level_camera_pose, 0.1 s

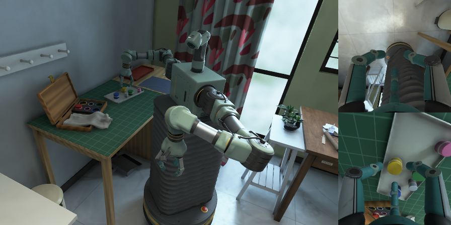R -293 751 1636, -12 99 1, 66 9 -74, 59, tips 0 -37 146, 33 19 146, -33 19 146. L 65 642 652, 0 100 0, -100 0 -5, 48, tips 0 32 146, 28 -16 147, -28 -16 147. Base. Camera 817, 4 51 86, 100 -8 0
R427688659488599501566509426059t500500500i500500500m500500500 L516661413500600500400500495048t500500500i500500500m500500500 B500500500

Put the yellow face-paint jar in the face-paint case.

R427689659488599501566509426059
